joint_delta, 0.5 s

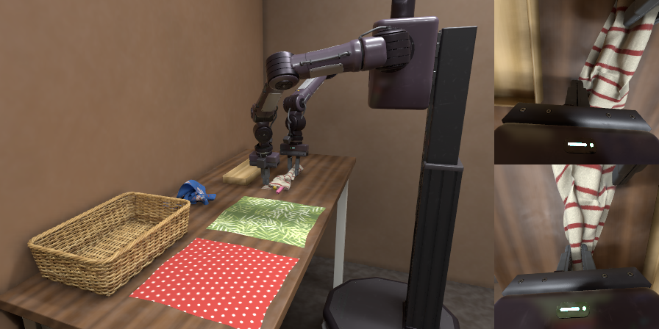R joints 80 23 -116 93 -54 -8 69, 423 -49 24, 0 14 -99, 100 -1 0, 18. L joints 82 18 -120 76 -50 4 60, 502 67 14, 0 -14 -99, -100 0 0, 0. Torso joints 778. Base. Camera 28 1334 489, 38 -88 -29, -92 -39 -3

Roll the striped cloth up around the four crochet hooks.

R494505499517502485508499 L497489500472500512489505 B500500500
